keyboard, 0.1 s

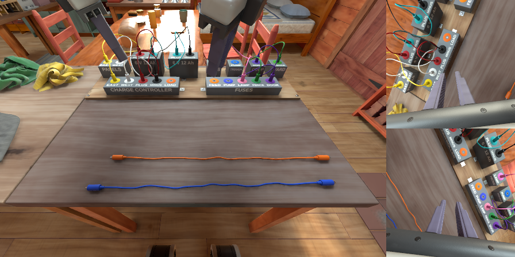R 55 172 351, -7 94 34, 57 -25 79, 25. L -203 172 431, 10 94 32, 52 23 -82, 25. Base. Head 0 49. Camera 378, 0 75 66, 100 0 0

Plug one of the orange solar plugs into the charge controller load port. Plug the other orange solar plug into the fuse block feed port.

R> d5 f1 s2 k1 q1 l1 L> f1 s4 k1 e1 j1
